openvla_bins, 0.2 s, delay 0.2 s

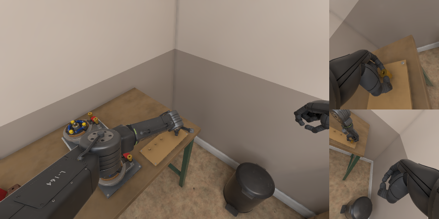R 415 52 456, 1 73 68, -34 -64 69, 0, tips 15 32 90, 16 47 92, 5 37 62, -8 34 55, -18 33 50. L 66 112 785, 0 73 68, -23 66 -71, 7, tips 15 -25 90, 15 -52 92, 5 -37 53, -8 -34 48, -18 -33 44. Base. Camera 641, 0 -73 -68

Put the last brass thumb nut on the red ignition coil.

128 128 128 128 128 128 0 128 128 128 128 128 128 128 128 128 128 128 128 128 128 128 111 127 114 128 144 143 0 128 128 128 128 128 128 128 128 128 127 127 127 128 127 127 128 128 128
